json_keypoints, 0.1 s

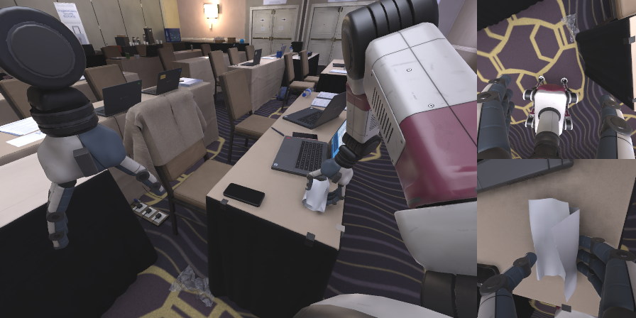R 454 -595 36, 23 12 -97, -86 -44 -26, 60, tips 0 -40 145, 23 38 146, 0 38 147, -23 38 147. L 531 -22 269, 0 0 -100, 0 -100 0, 126, tips 0 76 145, 23 -74 147, 0 -74 147, -23 -74 147. Camera 218 -53 520, 67 -50 -55, -60 -80 0
{"right": {"points": [425.8, -608.6, 151.4, 488.4, -577.0, 46.1, 419.4, -612.2, 25.1], "thumb": [0.0, -39.6, 145.0], "index": [23.0, 38.5, 146.4], "middle": [0.0, 38.5, 146.7], "ring": [-23.0, 38.4, 146.6]}, "left": {"points": [530.8, -21.7, 389.4, 531.0, -94.7, 269.4, 530.8, 51.4, 269.4], "thumb": [0.0, 75.7, 144.9], "index": [23.0, -74.1, 146.5], "middle": [0.0, -74.1, 146.5], "ring": [-23.0, -74.1, 146.5]}}

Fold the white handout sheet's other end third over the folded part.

{"right": {"points": [430.3, -605.9, 151.9, 494.6, -573.3, 46.3, 418.1, -612.4, 24.8], "thumb": [0.0, -44.1, 145.0], "index": [23.0, 41.9, 146.4], "middle": [0.0, 41.9, 146.7], "ring": [-23.0, 42.6, 146.6]}, "left": {"points": [530.7, -21.9, 389.4, 530.9, -94.9, 269.4, 530.7, 51.2, 269.4]}}
